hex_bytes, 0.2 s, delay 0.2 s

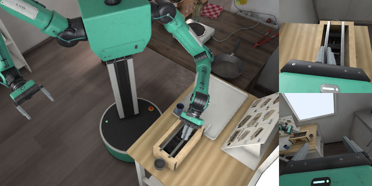R -482 815 589, 69 40 -60, -66 1 -75, 110. L 166 1110 581, -36 70 -62, -72 21 66, 9. Base. Camera 1242, -5 78 62, 100 6 0

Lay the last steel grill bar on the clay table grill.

80080080080080080000080780A82F813833805FFF800800800
